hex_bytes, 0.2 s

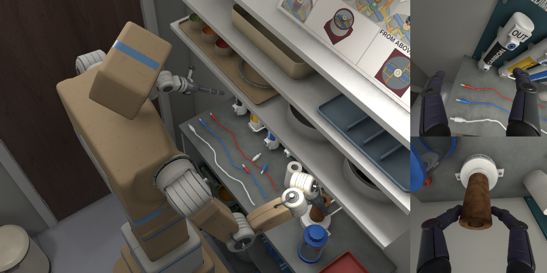R 351 1410 751, 40 90 18, -42 0 91, 49, tips 0 -37 146, 0 29 146. L -40 1368 1274, 69 61 38, 67 -36 -64, 126, tips 0 75 146, 0 -74 147. Base. Camera 1556, -3 80 60, 100 4 0

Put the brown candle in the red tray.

7D77FF7A7800800800BAE800800800800800800800800800800800800000800800800800800800800800800
